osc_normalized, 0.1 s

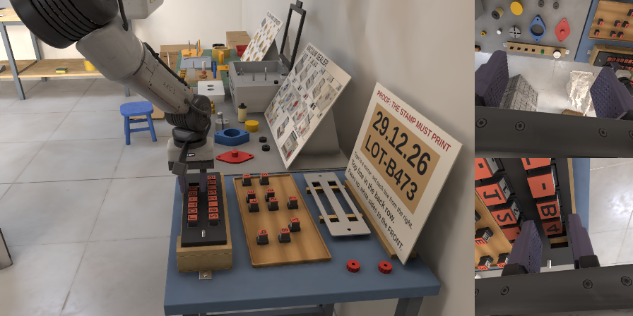R 198 -411 89, 0 0 -100, -100 -6 0, 33. L 444 -62 483, 0 0 -100, 0 -100 0, 94. Base. Camera 274 -1141 546, 3 88 -48, 100 -3 0

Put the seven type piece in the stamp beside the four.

[0.088, -0.024, 0.029, 0.000, 0.000, 0.007, 0.30, 0.000, 0.000, 0.000, 0.000, 0.000, 0.000, -1.00, 0.000, 0.000, 0.000]
